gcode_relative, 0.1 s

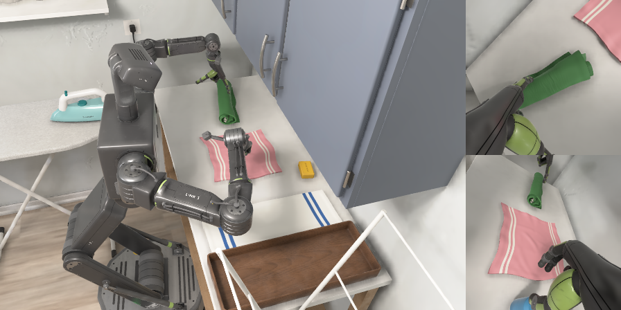R 379 26 151, 0 -1 -100, 35 94 -1, 45, tips 15 17 124, 23 76 125, 6 77 125, -10 40 66, -21 39 60. L 327 548 128, -54 -7 -84, -83 -11 55, 96, tips 11 16 121, 27 -144 96, 4 -154 101, -10 -40 66, -21 -39 59. Base. Camera 188 -1082 1228, 12 72 -68, 99 -13 4

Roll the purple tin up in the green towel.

T1 G91 G1 X0.0 Y0.0 Z0.0 A0.0 B0.0 C0.0 S44.9
T2 G91 G1 X-5.0 Y0.6 Z0.0
